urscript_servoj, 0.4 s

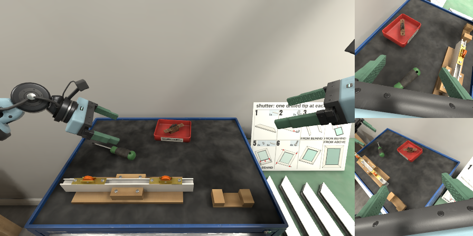R joints 105 80 -72 124 -74 57 -4, 428 -262 262, 49 59 -64, 77 -64 -1, 110. L joints 93 61 -80 103 -65 52 -42, 505 203 143, 24 -71 -66, -95 -30 -3, 110. Torso joints 502. Base. Head 0 38. Camera 120 0 480, 79 0 -61, 0 -100 0
servoj([1.8248, 1.3956, -1.2551, 2.1679, -1.2834, 0.9987, -0.0729]) # right
rq_move(1) # right
servoj([1.6224, 1.0690, -1.3960, 1.7890, -1.1260, 0.9142, -0.7262]) # left
rq_move(0) # left
set_torso([0.502])
set_base([0.000, 0.000, 0.0000])
set_head([0.0009, 0.6610])

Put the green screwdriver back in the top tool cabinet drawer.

servoj([1.7481, 1.1079, -1.4697, 2.0306, -1.5158, 0.7890, -0.0686]) # left
